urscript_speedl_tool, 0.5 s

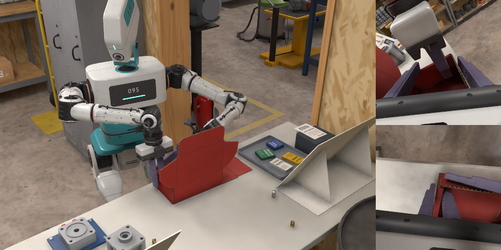R -123 959 1289, 6 99 -9, 84 0 55, 16. L -110 916 1293, -75 40 -52, -40 35 85, 94. Base. Camera 1812, -1 49 87, 100 2 0

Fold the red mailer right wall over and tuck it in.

speedl(in_tool([-0.002, -0.002, 0.004, 0.00, 0.00, 0.00]), a=5) # right
rq_move(222) # right
speedl(in_tool([-0.001, -0.001, 0.001, 0.00, 0.00, 0.00]), a=5) # left
rq_move(70) # left
set_base([0.000, 0.000, 0.000])
